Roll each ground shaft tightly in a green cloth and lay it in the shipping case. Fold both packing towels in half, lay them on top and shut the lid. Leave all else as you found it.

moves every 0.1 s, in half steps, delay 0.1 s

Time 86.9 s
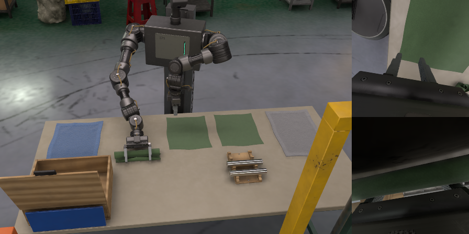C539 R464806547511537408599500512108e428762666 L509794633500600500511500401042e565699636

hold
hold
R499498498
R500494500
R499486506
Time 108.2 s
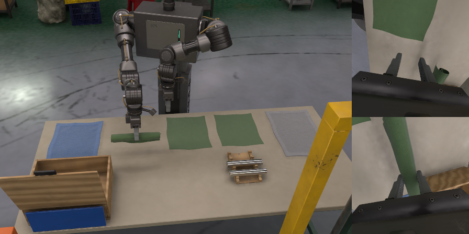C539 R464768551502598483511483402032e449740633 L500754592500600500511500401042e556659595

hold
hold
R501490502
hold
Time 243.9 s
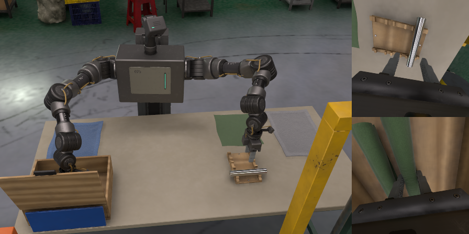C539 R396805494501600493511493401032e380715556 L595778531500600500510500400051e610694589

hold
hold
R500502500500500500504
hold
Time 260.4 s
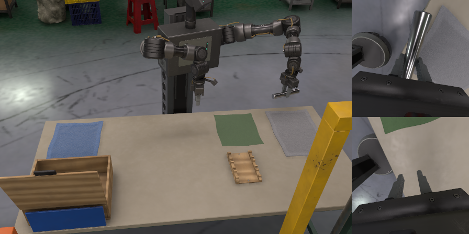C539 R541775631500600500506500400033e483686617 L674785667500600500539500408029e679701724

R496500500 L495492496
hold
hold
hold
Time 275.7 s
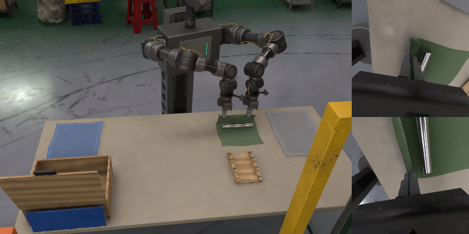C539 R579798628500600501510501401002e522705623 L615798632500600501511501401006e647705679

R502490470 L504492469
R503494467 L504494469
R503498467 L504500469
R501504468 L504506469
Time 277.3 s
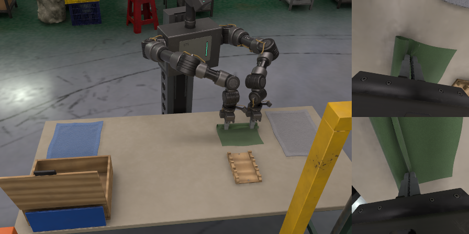C539 R581805611500600501510501401002e525711623 L617805615500600500511500401006e635713670

hold
R498498497498500501510 L501500497500500500510
R500498493498500501520 L500500493500500500516
R501498490 L501498490
R501498490 L501498490
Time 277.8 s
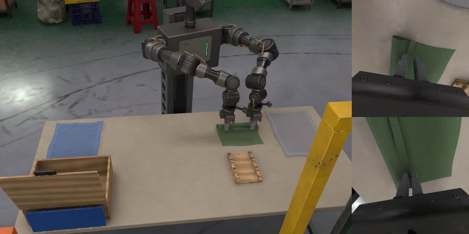C539 R581805610499600500510500401016e525711623 L617805614500600500511500401022e634713670

R501496490 L502496492
R500494493 L500496493
R501492497 L500492496
R500490500500502500507 L499490498500500500507
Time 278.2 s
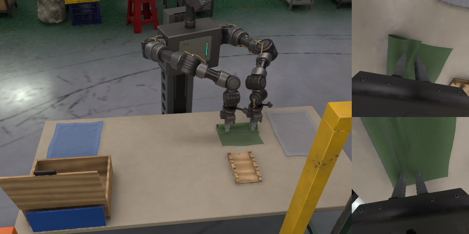C539 R581804608499600500510500401022e526711624 L617804612500600500511500401022e633713669

R501484502 L498484501
R499480506499500498515 L499480506502502499516
R498482515 L498482515e505476508
R498488523500500500507 L496488524500500500506
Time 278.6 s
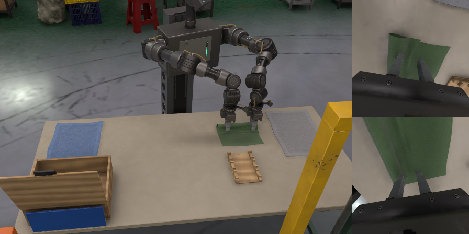C539 R581801608500600500510500400037e525709624 L617801612500600500510500401038e632711669

R498494530500500500500 L497494528
R498498530500500500506 L498498530500500500506
R497500528 L497500528
R496500524 L497500525
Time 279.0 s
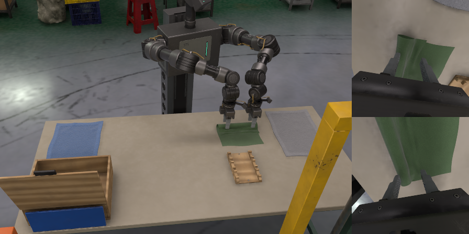C539 R580800614500600499510499400050e523707623 L616800617500600500510500401050e636708672

R496500519 L496500519
R498500515 L500500514
L500500507
R499500503500500500503 L499500503500500500503
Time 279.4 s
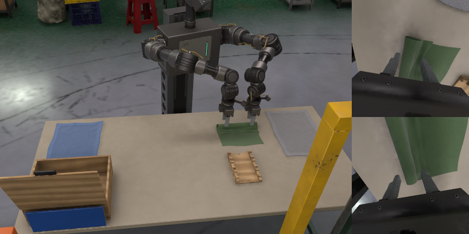C539 R580800618500600499510499400050e523707623 L616800621500600500510500400050e639708674

R500500500
hold
hold
hold
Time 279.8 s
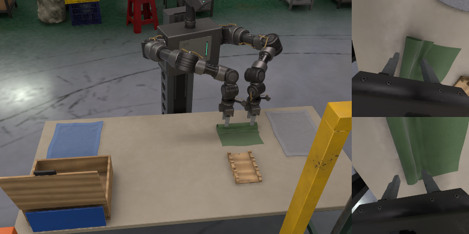C539 R580800618500600499510499400053e523707623 L616800622500600500510500400053e640708674

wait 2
L500500500
L502500499
hold
R502500499
hold
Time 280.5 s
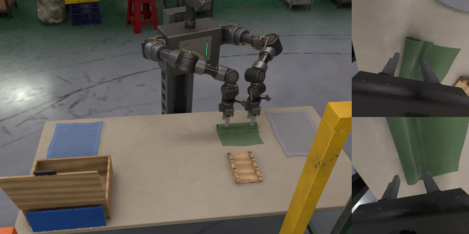C539 R580800618500600499510499400053e523707623 L616800622500600500510500400053e640708674

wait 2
R498504501 L500504500
R498508501 L500508500
R500514500 L500514500
R500518500 L498518501
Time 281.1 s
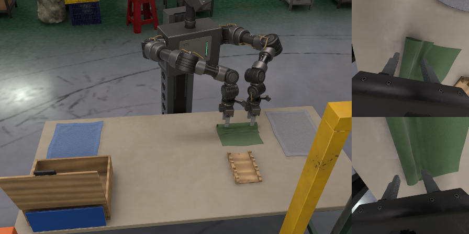C539 R580800618500600499510499400053e523708623 L616801622500600500510500400053e640708674

R501522502 L498522501
R499524503 L498524501
R499524503 L500522500501498502500
R500520500500498500500e503508501 L500520500
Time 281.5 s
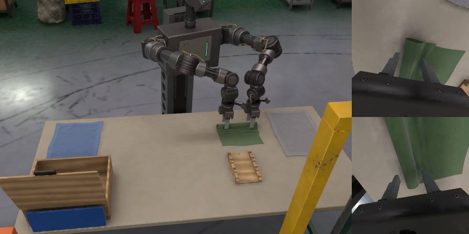C539 R580805618500600500510500400053e524711622 L616805622500600500510500400053e640711673

R500516500e504502502 L499516503
R500510500e503504501 L499510503
Re499504498 L500504500
hold
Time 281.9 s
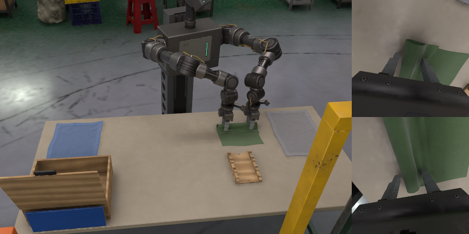C539 R580808618500600500511500401053e524712622 L616808622500600501511501401053e640713673

hold
R498500501502500499491 L500498500500500500491
hold
hold
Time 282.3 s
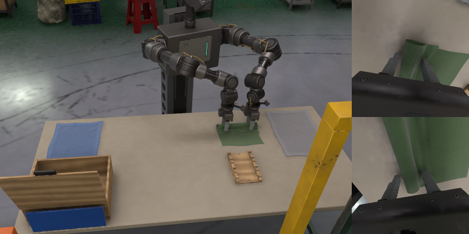C539 R580808618500600500511500401053e524712622 L616808622500600501511501401053e640714672

L498500501
R500500500500500500492 L500500500500500500492
hold
R500500500500500500490 L500500500500500500490
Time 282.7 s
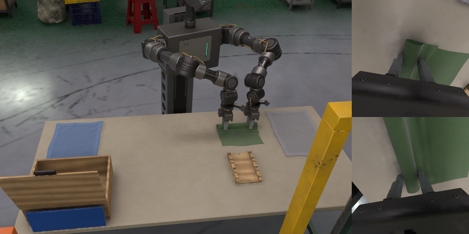C539 R580808618500600500511500401036e524712622 L616808622500600501511501401036e640714672

R500500500500500500490 L498500501500500500490
R501500502500500500490 L500500500499500498490
R501500502500500500490 L500500500500500500490
R500500500500500500490 L500500500500500500490
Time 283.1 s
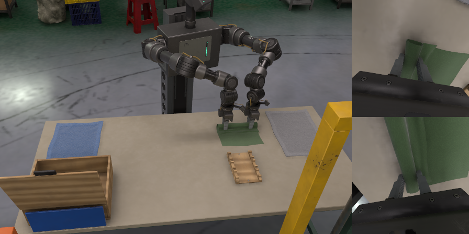C539 R580808618500600500511500401031e524713622 L616808622500600500511500401031e640714672

hold
hold
hold
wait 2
R501496502503500501500 L498496501503500501500
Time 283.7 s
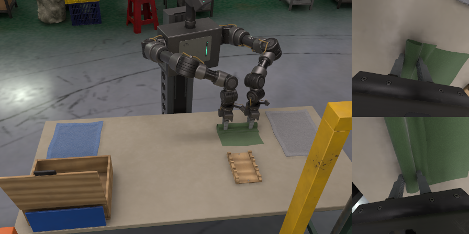C539 R580808618500600500510500401031e524713622 L616808622500600500511501401031e640714672

R501490502506500501500 L499492503504500500500
R502482503508500502500 L499484503507500500500
R500474507512500500500 L499474506513500501500
R500470514515500502500 L496468512515500502500
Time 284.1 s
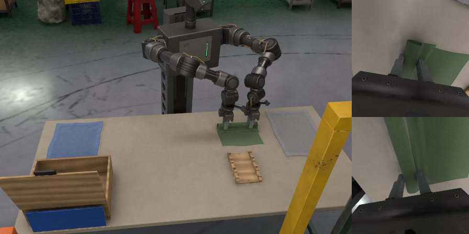C539 R580807618499600505511505401031e524712622 L616807622500600505511505401031e639713672

R498472520520500502500 L494470520518500503500
R498472527520500502500 L496476527520500502500
R498476530520500502500 L495480529521500503500
R497480533520500502500 L494482532518500503500e479486492
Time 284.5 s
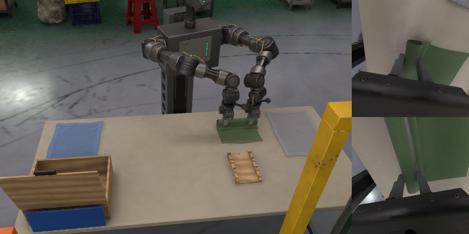C539 R580802622497598517510517402031e524711622 L616802626498598518510518402031e634711670

R498486534517500501500 L494484535517500501500e483484496
R497490535514500500500 L494490535514500500500e490486499
R495492534512500500500 L493494533513500501500e493488500
R498494530509500499500 L494496532510500501500
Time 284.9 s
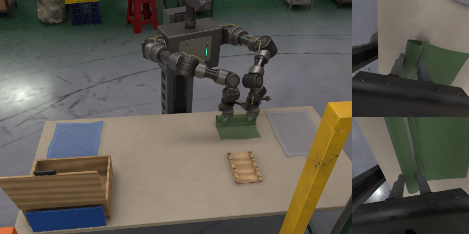C539 R579800629496596528510528405031e523712622 L615800633497596528510528405031e631709669

R498496527507500500500 L496496527508500502500
R498498523507500500500 L497496521506500501500
R499496517 L496496517504500502500
L496496509503500501500
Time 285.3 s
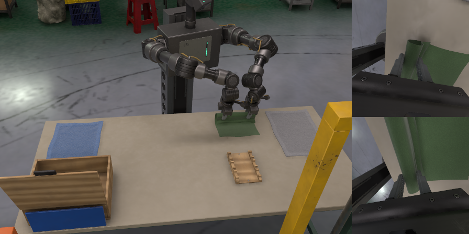C539 R578800634496594533509534406031e522713621 L614800637497594533509533406031e631707669

hold
hold
hold
hold
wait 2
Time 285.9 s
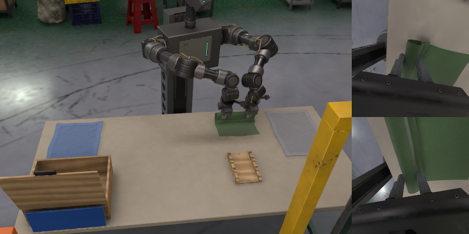C539 R578800634496594534509534406031e522713621 L614800638497594534509534406031e632707670

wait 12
R500494500 L498494501
R502492499501500497500 L497492499
R502488496 L498486497
R503486493 L497484495e487486499
R501486487 L498486489e481484496
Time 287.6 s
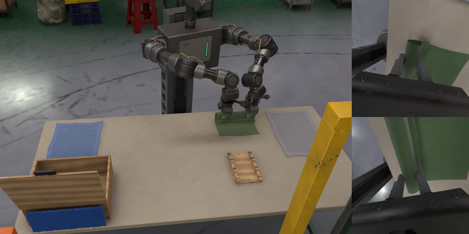C539 R579799634496594534510534407031e522713621 L614799637497594534510534406031e631707669

R502492485 L498490485e479494492
R504496481 L500494481
R504500481 L500498481
R504502481499500498500 L500500481
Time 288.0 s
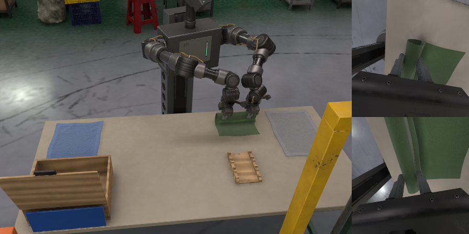C539 R579798630496594534510534407031e522712621 L615798634497594534510534406031e628706668

R503504482 L498502482
R503504482 L498504482498500501500
R503506482497500499500 L498506482
R503506482 L498508482497500499500
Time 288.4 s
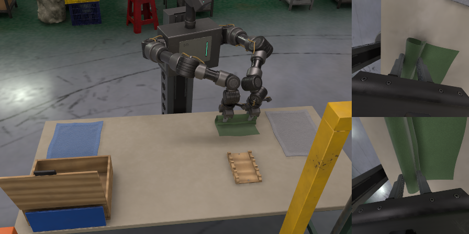C539 R579799627497594534510534406031e524713622 L615799630497594533510533406031e624708666

R504506483496500498500 L498508482497500499500
R502504485496500498500 L499504484
R503504486 L498502485498500501500
R502502489497500499500 L498502489
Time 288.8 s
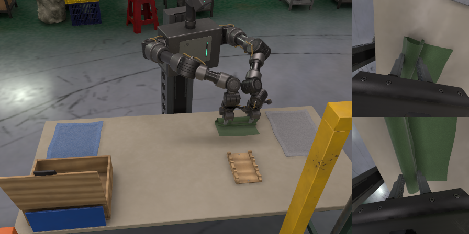C539 R580801623497595532510532406031e525714623 L615801627497595532510532406031e621710664

R503500493 L498502494498500501500
L498500497
hold
R500496500 L496496500
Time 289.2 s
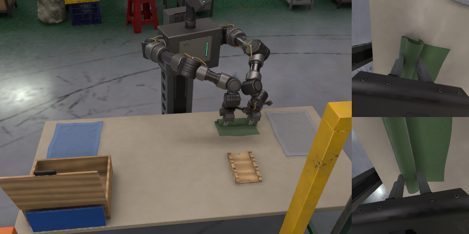C539 R580802622497595531510531405031e526714623 L616802625497595531510531405031e619712664

hold
hold
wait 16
R502496499499500498500 L496496498498500501500
R501496494 L497496495497500499500
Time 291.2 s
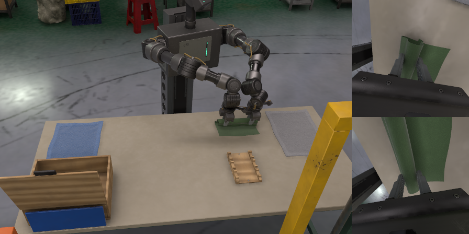C539 R580802622497595531510531405031e526714623 L616802625497595531510531405031e619712664

R502496492496500498500 L496496490496500500500
R501498487494500499500 L497498488496500500500
R502498485493500497500 L498498485493500500500
R504498483493500497500 L498500482493500500500
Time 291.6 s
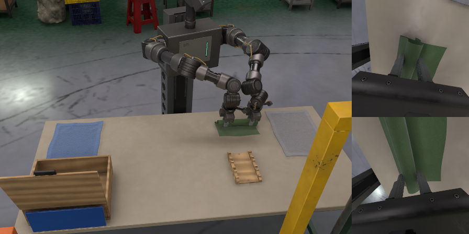C539 R580802620497596529510529405031e526714623 L616802623497596528510528405031e619712664

R505500482492500498500 L498500482493500500500
R504502483492500498500 L498502482493500500500
R504504483492500498500 L496504483491500501500
R504504483492500498500 L496506483491500501500
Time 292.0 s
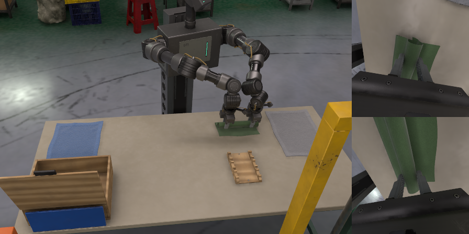C539 R580803616498597524510524403031e526714623 L616803620498597523510524403031e619712664

R505508485493498497500e505496504 L498508485493498500500
R504508488494500499500 L497508488496500500500
R502508492496500498500 L496510490
R503508493 L496508493498500501500
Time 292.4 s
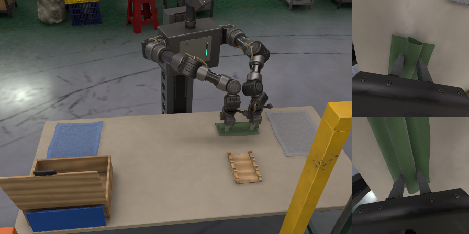C539 R581806613498598520510520403031e527714624 L616805617498598520510520403031e620714664

R502506496 L497506495
R503502498 L496502498
hold
L496498500
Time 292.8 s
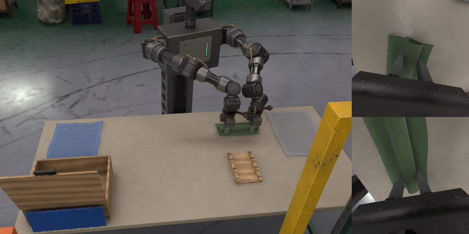C539 R581807612498598519510519402031e527716624 L616807616498598519511519402031e619716663

hold
hold
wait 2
R502496506 L496496505
R501496509 L496496509
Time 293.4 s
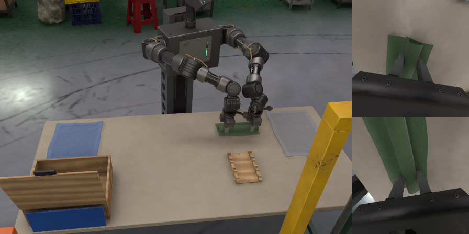C539 R581807612498598519510519402031e527716624 L616807616498598519511519402031e619716663

R502496515502500499500 L495494515503500501500
R500496519504500500500 L495494518
R501496523504500500500 L495496522504500502500
R499496524504500500500 L496496524504500502500
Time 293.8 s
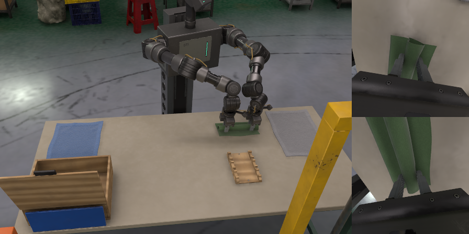C539 R580807614498598520510521403031e527716623 L616807618498598520511520403031e621715664

R500496526504500500500 L496494527506500501500
R498494527504500500500 L496494527506500501500
R497496525504500500500 L495494525
R497496525 L495496525504500502500
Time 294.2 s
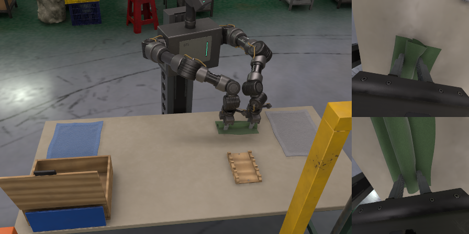C539 R580807619498597523510523403031e526716623 L616807623498597523510523403031e624714665

R497496525504500500500 L495496525
R498496527 L496496527503500501500
R500496526 L496496527503500501500
R497496525502500499500 L496496527503500501500
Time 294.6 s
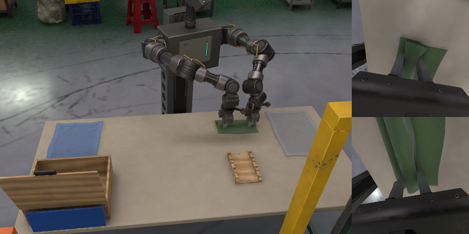C539 R580807624497597526510526404031e524716622 L615807627497597525510525404031e628713667

R497496525504500500500 L495496525504500502500
R499496524 L495496525
R498496523 L495496522503500501500
R498496520502500499500 L496496519503500501500
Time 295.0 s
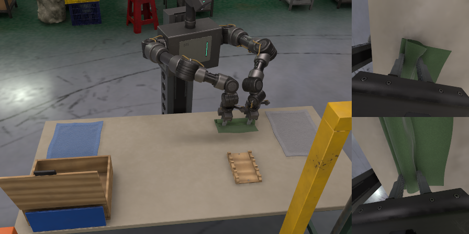C539 R579807629497596528510528404031e523716621 L615807632497596527510527404031e631712668

R498496515 L496496517
R500496512502500499500 L498496511
hold
L498496504
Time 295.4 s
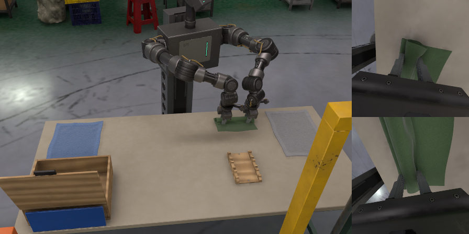C539 R579807632497596528510529405031e522717620 L614807635497596528510528405031e633712669

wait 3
R501496502
hold
R500494500502500499500 L497494499
R502492499 L499492498503500501500
